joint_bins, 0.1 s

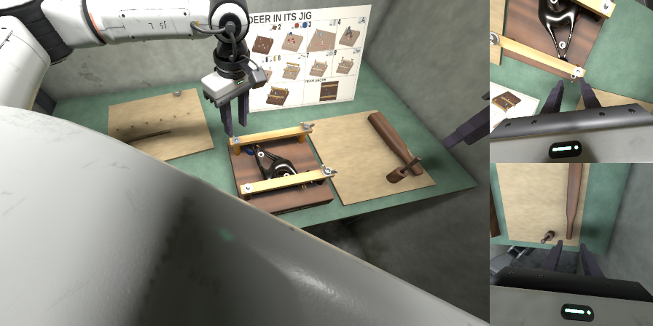R joints 101 24 -117 43 -67 83 -23, 629 -297 163, 0 -1 -100, 61 -79 0, 44. L joints 86 50 -88 108 -92 90 -52, 438 222 132, -1 0 -100, -94 34 1, 40. Torso joints 363. Base. Head 28 59. Camera 130 32 536, 46 24 -86, 46 -89 0

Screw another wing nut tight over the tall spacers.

129 128 128 129 128 128 129 88 128 125 129 126 128 128 146 80 128 128 128 128 128 128
